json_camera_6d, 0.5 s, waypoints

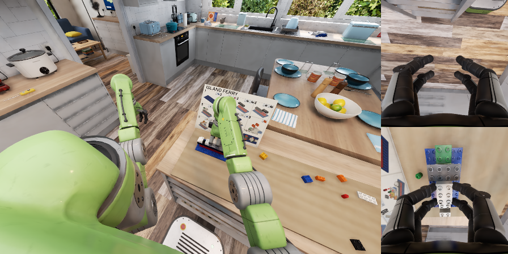R 140 82 710, 0 66 75, -42 68 -60, 25, tips 18 -20 145, 18 20 146, -18 20 146, -18 -21 146. L -294 -14 731, 0 66 75, -42 68 -60, 43, tips 18 30 146, 18 -29 146, -18 -30 146, -18 30 147. Base. Camera 684, 0 -66 -75
{"right": {"position": [0.140, 0.082, 0.710], "rotation": [0.909, 0.312, -0.276, -0.416, 0.682, -0.601], "gripper": 0.025, "thumb": [0.018, -0.020, 0.145], "index": [0.018, 0.020, 0.146], "middle": [-0.018, 0.020, 0.146], "ring": [-0.018, -0.021, 0.146]}, "left": {"position": [-0.294, -0.014, 0.731], "rotation": [0.905, 0.316, -0.283, -0.425, 0.678, -0.600], "gripper": 0.043, "thumb": [0.018, 0.030, 0.146], "index": [0.018, -0.029, 0.146], "middle": [-0.018, -0.030, 0.146], "ring": [-0.018, 0.030, 0.147]}, "base": [0.000, 0.000, 0.000]}

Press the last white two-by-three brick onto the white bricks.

{"right": {"position": [0.140, 0.090, 0.719], "rotation": [0.909, 0.312, -0.277, -0.417, 0.682, -0.602], "gripper": 0.010, "thumb": [0.018, 0.005, 0.133], "index": [0.018, -0.017, 0.126], "middle": [-0.018, -0.016, 0.127], "ring": [-0.018, 0.016, 0.127]}, "left": {"position": [-0.294, -0.014, 0.730], "rotation": [0.905, 0.317, -0.282, -0.425, 0.678, -0.601], "gripper": 0.044, "thumb": [0.018, 0.030, 0.146], "index": [0.018, -0.030, 0.146], "middle": [-0.018, -0.029, 0.146], "ring": [-0.018, 0.030, 0.146]}, "base": [0.000, 0.000, 0.000]}
